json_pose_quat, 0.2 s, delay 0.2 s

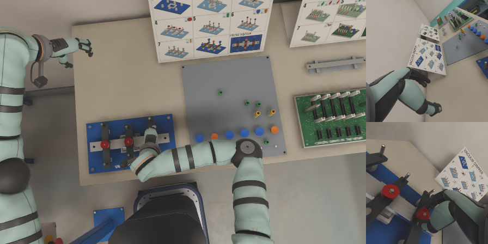R 432 -28 60, 0 0 -100, 97 -23 0, 22, tips 12 22 104, 20 57 105, 6 57 105. L 662 123 296, 0 0 -100, -49 87 0, 50, tips 13 -8 105, 20 -71 106, 5 -71 106. Base. Camera 308 -125 1042, 17 -2 -99, -15 -99 0
{"right": {"position": [0.432, -0.028, 0.060], "rotation": [0.001, 0.783, 0.622, 0.000], "gripper": 0.022, "thumb": [0.012, 0.022, 0.104], "index": [0.020, 0.057, 0.105], "middle": [0.006, 0.057, 0.105]}, "left": {"position": [0.662, 0.123, 0.296], "rotation": [0.002, -0.252, 0.968, 0.000], "gripper": 0.050, "thumb": [0.013, -0.008, 0.105], "index": [0.020, -0.071, 0.106], "middle": [0.005, -0.071, 0.106]}, "base": [0.000, 0.000, 0.000]}

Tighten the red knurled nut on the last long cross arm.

{"right": {"rotation": [0.001, 0.773, 0.635, -0.001], "gripper": 0.025, "thumb": [0.011, 0.020, 0.104], "index": [0.020, 0.058, 0.105], "middle": [0.006, 0.059, 0.105]}, "left": {"index": [0.020, -0.071, 0.105]}}
